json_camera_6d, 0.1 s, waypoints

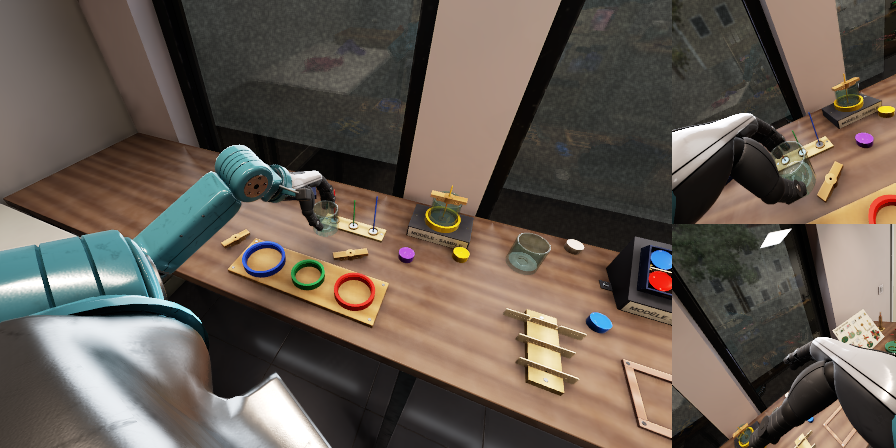R 324 -85 85, -25 -22 94, 96 -17 22, 96, tips 15 -12 123, 21 106 124, 4 106 125. L -26 -21 652, 36 68 64, -30 73 -61, 48, tips 15 -15 125, 21 -79 126, 4 -77 125. Base. Head 48 42. Camera 1406, 0 -74 -67
{"right": {"position": [0.324, -0.085, 0.085], "rotation": [-0.111, -0.962, -0.250, 0.961, -0.168, 0.219], "gripper": 0.096, "thumb": [0.015, -0.012, 0.123], "index": [0.021, 0.106, 0.124], "middle": [0.004, 0.106, 0.125]}, "left": {"position": [-0.026, -0.021, 0.652], "rotation": [0.882, -0.026, -0.470, -0.304, 0.731, -0.611], "gripper": 0.048, "thumb": [0.015, -0.015, 0.125], "index": [0.021, -0.079, 0.126], "middle": [0.004, -0.077, 0.125]}, "base": [0.000, 0.000, 0.000], "head": [0.838, 0.733]}

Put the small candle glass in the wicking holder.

{"right": {"position": [0.325, -0.085, 0.085], "rotation": [-0.110, -0.962, -0.250, 0.962, -0.166, 0.216], "gripper": 0.096, "thumb": [0.015, -0.012, 0.123], "index": [0.021, 0.106, 0.124], "middle": [0.004, 0.106, 0.125]}, "left": {"position": [-0.064, 0.036, 0.624], "rotation": [0.850, 0.012, -0.526, -0.384, 0.698, -0.604], "gripper": 0.033, "thumb": [0.019, -0.042, 0.118], "index": [0.021, -0.060, 0.122], "middle": [0.004, -0.069, 0.123]}, "base": [0.000, 0.000, 0.000], "head": [0.825, 0.734]}
